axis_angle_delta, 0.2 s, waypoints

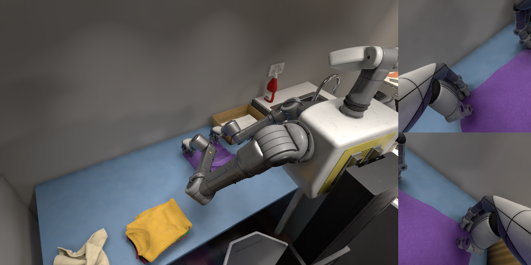R 689 85 22, 5 2 -100, 99 16 5, 19, tips 16 33 134, 24 68 135, 6 70 135, -12 64 131. L 647 276 22, 5 1 -100, -99 -16 -5, 16, tips 16 -34 134, 25 -66 135, 6 -67 135, -11 -62 132. Base. Camera -290 675 1081, 68 -33 -66, -39 -92 5

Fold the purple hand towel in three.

right position: -1.3 -0.5 4.0; rotation: -0.24 -0.32 -0.91 1.1; gripper: 2.3; thumb: 0.0 -0.2 0.0; index: 0.0 0.3 0.0; middle: 0.0 0.0 0.0; ring: 0.0 0.7 0.0
left position: -1.3 -0.5 4.0; rotation: -0.18 -0.10 -0.98 0.5; gripper: 2.1; thumb: 0.0 0.3 0.0; index: 0.0 -0.3 0.0; middle: 0.0 -0.2 0.0; ring: 0.0 -0.8 0.0
base: 0.0 0.0 0.0
